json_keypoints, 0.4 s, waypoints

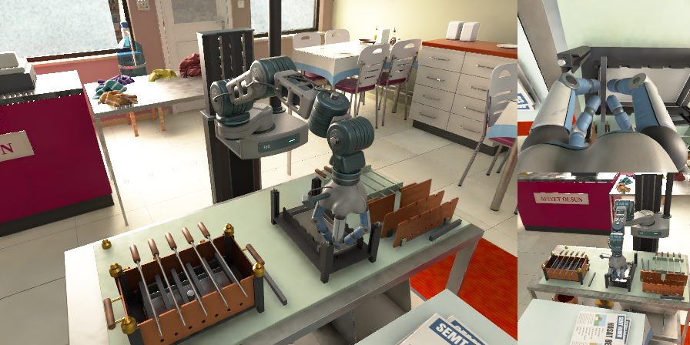R 683 -106 88, 0 -1 -100, -68 73 0, 22, tips 0 -21 156, 21 0 156, 0 21 156, -21 0 156. Base. Camera 1155 -561 623, -78 40 -49, 48 88 -3
{"arm": {"points": [683.0, -105.0, 208.4, 697.7, -121.1, 88.5, 668.8, -90.1, 88.3], "thumb": [0.0, -20.7, 155.9], "index": [21.0, 0.0, 156.1], "middle": [0.0, 20.7, 156.0], "ring": [-20.9, 0.0, 156.0]}, "base": [0.0, 0.0, 0.000]}

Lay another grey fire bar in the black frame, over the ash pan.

{"arm": {"points": [679.6, -105.9, 221.7, 695.2, -123.3, 102.0, 667.4, -90.4, 101.4], "thumb": [0.0, -20.1, 156.2], "index": [21.6, 0.0, 155.9], "middle": [0.0, 20.5, 156.3], "ring": [-20.4, 0.0, 156.1]}}
